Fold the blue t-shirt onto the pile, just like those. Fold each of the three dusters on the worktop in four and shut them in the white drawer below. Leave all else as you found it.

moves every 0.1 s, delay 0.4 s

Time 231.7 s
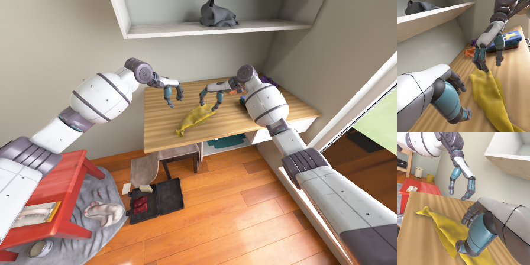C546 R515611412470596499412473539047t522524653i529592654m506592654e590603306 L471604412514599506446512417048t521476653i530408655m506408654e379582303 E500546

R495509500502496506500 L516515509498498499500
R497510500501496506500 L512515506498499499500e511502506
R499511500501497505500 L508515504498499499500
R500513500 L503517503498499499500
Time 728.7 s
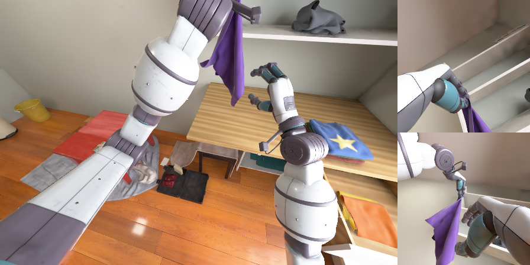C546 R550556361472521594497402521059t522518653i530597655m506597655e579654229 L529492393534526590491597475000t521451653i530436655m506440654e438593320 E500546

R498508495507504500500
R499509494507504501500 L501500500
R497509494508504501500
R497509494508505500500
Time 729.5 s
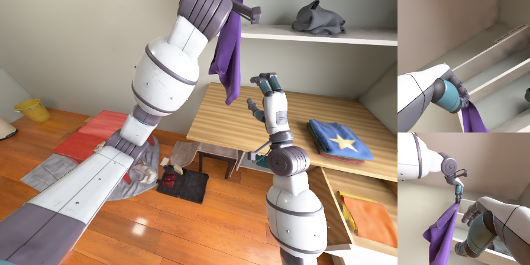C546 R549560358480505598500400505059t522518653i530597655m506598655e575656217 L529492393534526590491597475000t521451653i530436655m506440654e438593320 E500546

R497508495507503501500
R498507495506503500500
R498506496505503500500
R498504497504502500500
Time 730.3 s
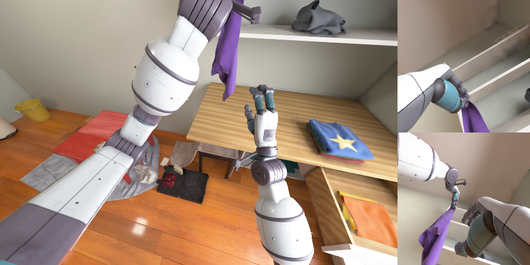C546 R547565353491484598500401484059t522518653i530597655m506598655e573656207 L529492393534526590491597475000t521451653i530436655m506440654e438593320 E500546

hold
hold
hold
hold
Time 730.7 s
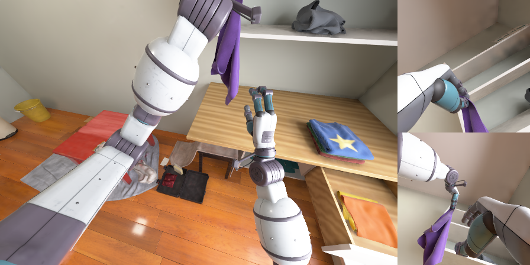C546 R547566353492482598500402482059t522518653i530597655m506598655e573656207 L529492393534526590491597475000t521451653i530436655m506440654e438593320 E500546

hold
hold
hold
hold
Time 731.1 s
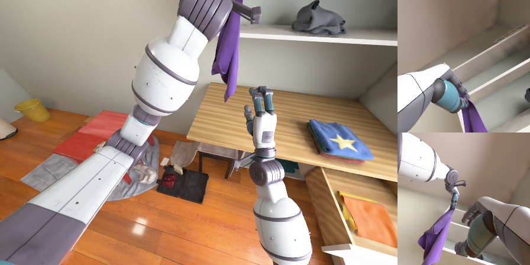C546 R547566353492483598500402482059t522518653i530597655m506598655e573656207 L529492393534526590491597475000t521451653i530436655m506440654e438593320 E500546

hold
hold
hold
hold
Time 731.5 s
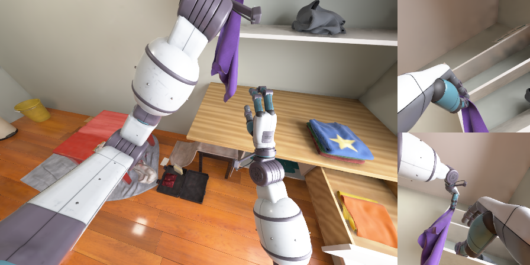C546 R547566353492483598500402482059t522518653i530597655m506598655e573656207 L529492393534526590491597475000t521451653i530436655m506440654e438593320 E500546

hold
hold
hold
hold
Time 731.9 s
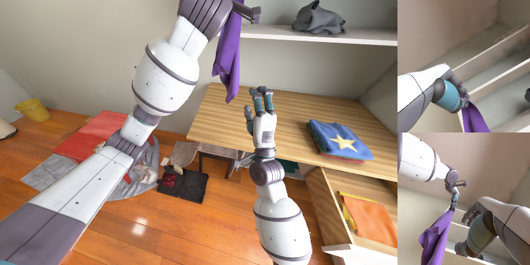C546 R547566353492483598500402482059t522518653i530597655m506598655e573656207 L529492393534526590491597475000t521451653i530436655m506440654e438593320 E500546

hold
hold
hold
hold
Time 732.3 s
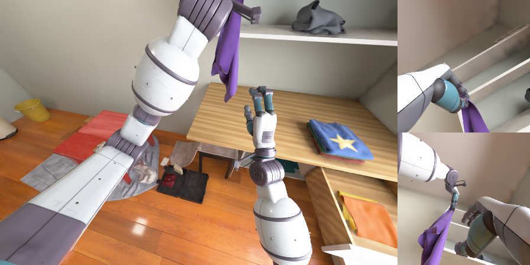C546 R547566353492483598500402482059t522518653i530597655m506598655e573656207 L529492393534526590491597475000t521451653i530436655m506440654e438593320 E500546

hold
hold
hold
hold
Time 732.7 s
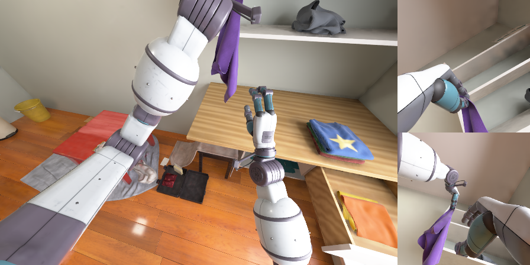C546 R547566353492483598500402482059t522518653i530597655m506598655e573656207 L529492393534526590491597475000t521451653i530436655m506440654e438593320 E500546

hold
hold
hold
hold
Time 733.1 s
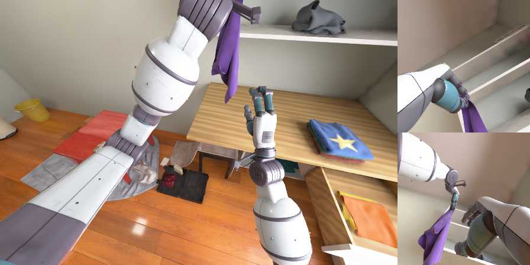C546 R547566353492483598500402482059t522518653i530597655m506598655e573656207 L529492393534526590491597475000t521451653i530436655m506440654e438593320 E500546

hold
hold
hold
hold
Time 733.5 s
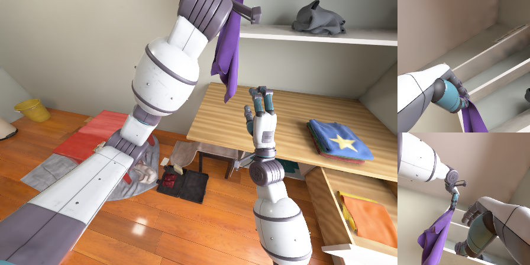C546 R547566353492483598500402482059t522518653i530597655m506598655e573656207 L529492393534526590491597475000t521451653i530436655m506440654e438593320 E500546

hold
hold
hold
hold
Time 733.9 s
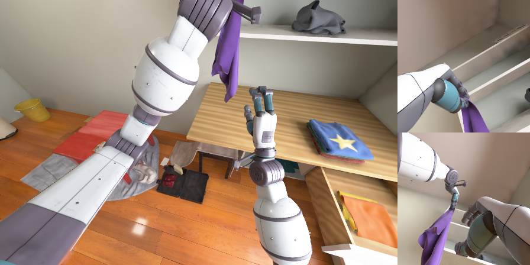C546 R547566353492483598500402482059t522518653i530597655m506598655e573656207 L529492393534526590491597475000t521451653i530436655m506440654e438593320 E500546

hold
hold
hold
hold
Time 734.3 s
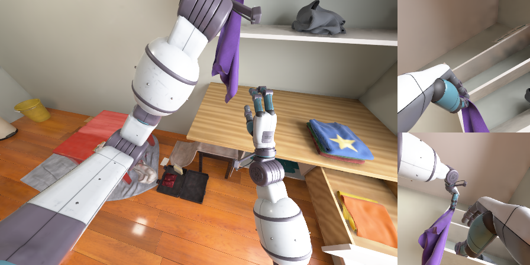C546 R547566353492483598500402482059t522518653i530597655m506598655e573656207 L529492393534526590491597475000t521451653i530436655m506440654e438593320 E500546

hold
hold
hold
hold
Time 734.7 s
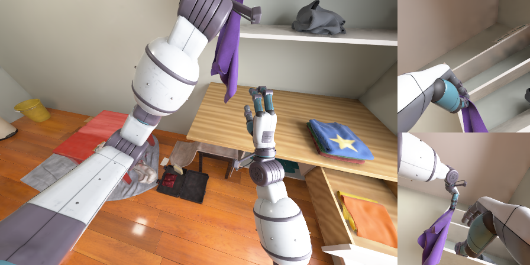C546 R547566353492483598500402482059t522518653i530597655m506598655e573656207 L529492393534526590491597475000t521451653i530436655m506440654e438593320 E500546

hold
hold
hold
hold
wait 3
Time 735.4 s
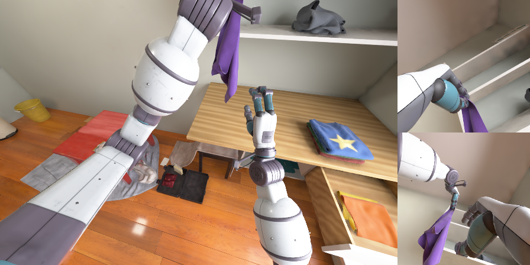C546 R547566353492483598500402482059t522518653i530597655m506598655e573656207 L529492393534526590491597475000t521451653i530436655m506440654e438593320 E500546

hold
hold
hold
hold
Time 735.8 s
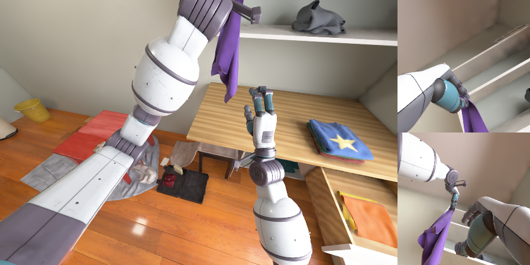C546 R547566353492483598500402482059t522518653i530597655m506598655e573656207 L529492393534526590491597475000t521451653i530436655m506440654e438593320 E500546

hold
hold
hold
hold
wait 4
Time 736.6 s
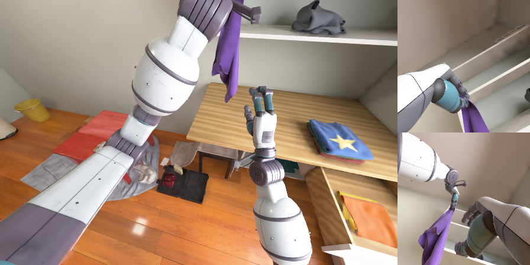C546 R547566353492483598500402482059t522518653i530597655m506598655e573656207 L529492393534526590491597475000t521451653i530436655m506440654e438593320 E500546

hold
hold
hold
hold
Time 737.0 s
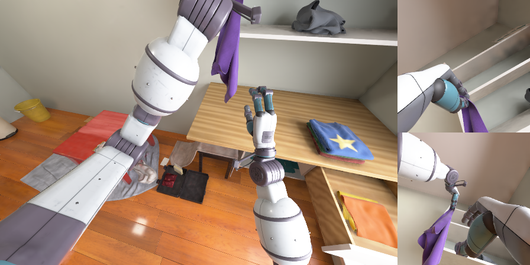C546 R547566353492483598500402482059t522518653i530597655m506598655e573656207 L529492393534526590491597475000t521451653i530436655m506440654e438593320 E500546

hold
hold
hold
hold
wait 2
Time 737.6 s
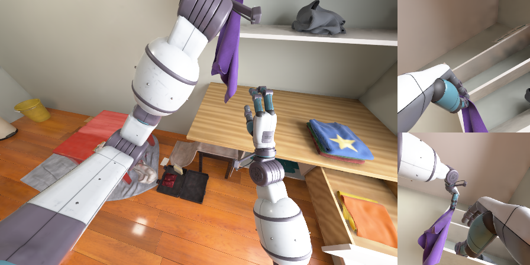C546 R547566353492483598500402482059t522518653i530597655m506598655e573656207 L529492393534526590491597475000t521451653i530436655m506440654e438593320 E500546

hold
hold
hold
hold
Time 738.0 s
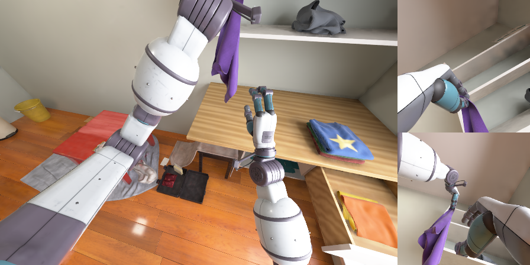C546 R547566353492483598500402482059t522518653i530597655m506598655e573656207 L529492393534526590491597475000t521451653i530436655m506440654e438593320 E500546

L501497505
L504481534
L507472555e510463517
L503507522e500498500
L496556469e488551473
L494548466
